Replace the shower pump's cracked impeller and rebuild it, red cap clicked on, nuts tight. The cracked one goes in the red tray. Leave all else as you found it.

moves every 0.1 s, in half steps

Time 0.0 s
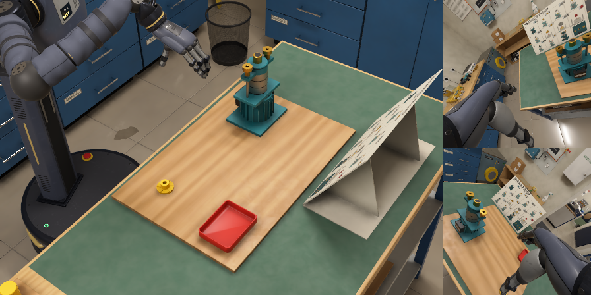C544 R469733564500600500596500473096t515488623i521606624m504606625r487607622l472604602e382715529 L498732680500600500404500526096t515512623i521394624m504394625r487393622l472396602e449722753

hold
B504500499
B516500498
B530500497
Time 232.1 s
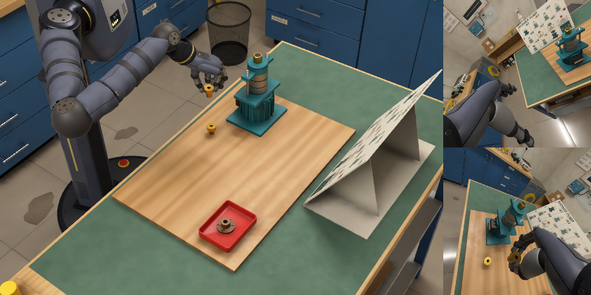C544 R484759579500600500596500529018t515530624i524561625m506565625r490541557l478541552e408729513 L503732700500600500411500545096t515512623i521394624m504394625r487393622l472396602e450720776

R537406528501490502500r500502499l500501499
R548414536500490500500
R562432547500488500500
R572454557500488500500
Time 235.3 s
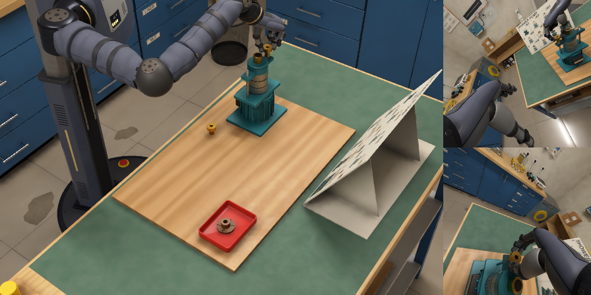C544 R525754613500600500587500550018t515530624i524561625m506564625r490543556l478542551e452726543 L503732700500600500411500545096t515512623i521394624m504394625r487393622l472396602e450721776

R501502497500506500500i498493498m500491496
R502500499500540500500
R502500499500578500500
R501500497500598500500
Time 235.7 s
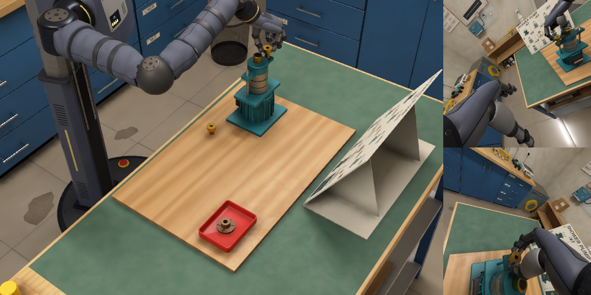C544 R525755613500600500597500522018t515530624i523562625m506564625r490543556l478542551e453724544 L503732700500600500411500545096t515512623i521394624m504394625r487393622l472396602e450721776

R501502497498604501500
R501500497498604501500
R499500498500604500500e537468576
R499502498500604500500e530436581
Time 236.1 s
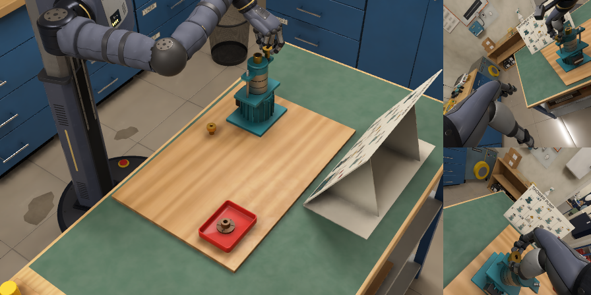C544 R525755613500600501585500447018t515530624i523562625m506565625r490543556l478542551e461719558 L503732701500600500411500545096t515512623i521394624m504394625r487393622l472396602e450721776

R497502499498602501500e522418587
R497500499498602501500e518428596
R497500499500600500500t500513496i499494498m500493497e517468595
R497500499500574500500t500505499i500498500m500497499
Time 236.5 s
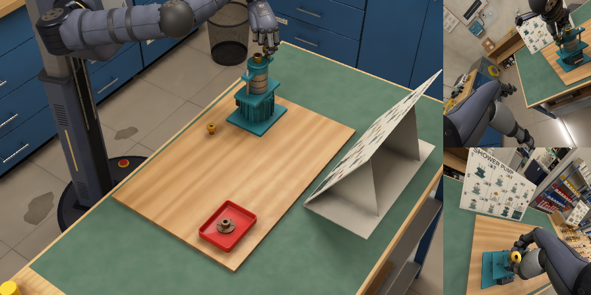C544 R526755612501600500524500403019t516530624i523562625m506565625r490543556l478542551e465706578 L503732701500600500411500545096t515512623i521394624m504394625r487393622l472396602e450720776

R496500500501536502500t500499500i500501500m500501500
R496500500501474502500t500498500i500502500m500502500e494488480
R497500499502420499500t500497500i499503500m500503500e476456431
R497500499502394499500t500496500i500503500m500503500
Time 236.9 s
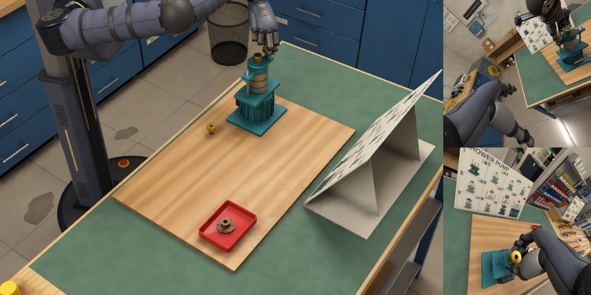C544 R526755612500600500535499407024t516527625i524565626m506567625r490543556l478542551e464702575 L503732701500600500411500545096t515512623i521394624m504394625r487393622l472396602e450721776

R497500499501388502500i500502500m500501500
R500500500501388502500
R501500502503388501500i500501500
R499500503502388499500t499500500i500502500r500499502l500499501e459524411
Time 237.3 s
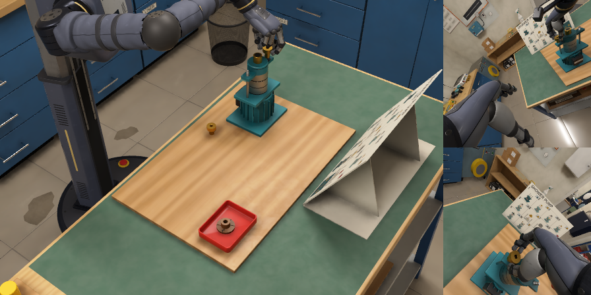C544 R525755612499600499593501463028t516524625i524567626m506568625r490543556l478542551e456703555 L503732700500600500411500545096t515512623i521394624m504394625r487393622l472396602e450721776

R498498501502388499500r500498506l501498505
R498498501502396499500m500501500r500499505l500498504
R502498499504406498500r500499503l501499506e480536461
R502500499504410498500r500498503
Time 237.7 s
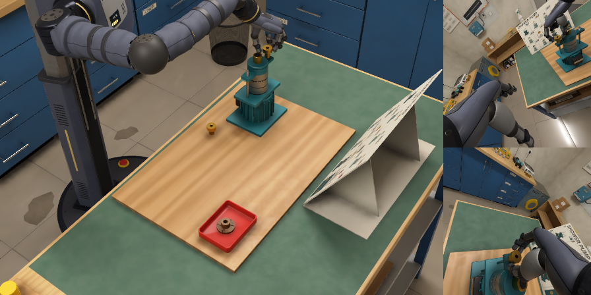C544 R525755612499600499592501539030t515524625i524569626m506569625r490541561l478540556e450709543 L503732700500600500411500545096t515512623i521394624m504394625r487393622l472396602e450721776

R502498499504412498500r500498503l501499504
R503498501502414499500r500499503l500500502
R503498501502410499500l500500501e531572534
R500500500502404499500t500502500i500498500r500501502e543574559
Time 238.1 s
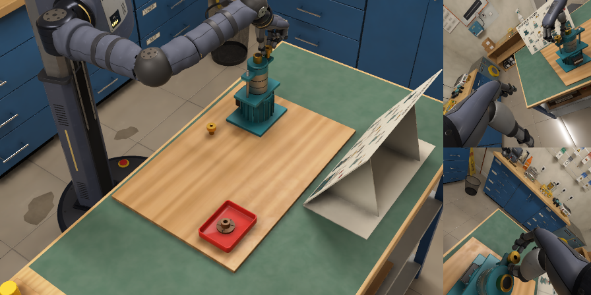C544 R525754613500600500548500588030t515524625i524569626m506569625r491539565l479539559e453721545 L503732700500600500411500545096t515512623i521394624m504394625r487393622l472396602e450721776

R499504498500420500500t500506500i500494500m500495500
R500502500500452500500
R500500500500504500500t500505500m500495500
R498500501498560501500t500505499i500497499m500500499
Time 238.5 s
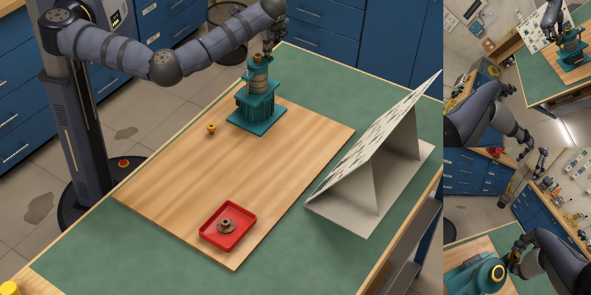C544 R525755613500600500517500599023t515527625i524564626m506564625r491540566l479539559e458726552 L503732701500600500411500545096t515512623i521394624m504394625r487393622l472396602e450721776

R497500499500590500500t501512496i499495498m500498498r499500498l500500498
R498498501502594499500t503518494i499492497m500495497r500500497
R499498503500592500500t504517495i498491497m500494498r500500497l501500497e477464469
R500498504499592498500i498490497m500493498r500500497e492472488
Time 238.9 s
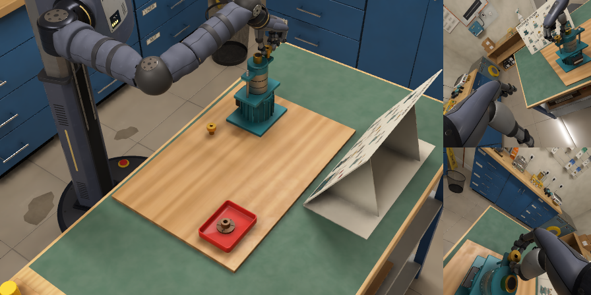C544 R525755612499600500575501566019t513530624i524564625m506564624r490540563l479539557e451722542 L503732700500600500411500545096t515512623i521394624m504394625r487393622l472396602e450721776

R499498503499594498500t505516495m500494498r500500497l501501498
R499498503500598500500r500500497l500500498
R499498503500604500500r500500497l500500498
R501498502499610498500e536466562
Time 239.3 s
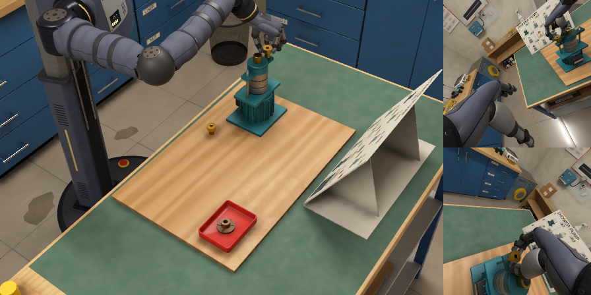C544 R525755612499600501600501498019t514530624i524564625m506564624r490540560l479540554e454718546 L503732700500600500411500545096t515512623i521394624m504394625r487393622l472396602e450720776

R502498504497612499500t505516495r500501497l500501498
R502498504498610501500
R501498502498610501500e534456597
R499498503498612501500r499501499l500501498e522426605
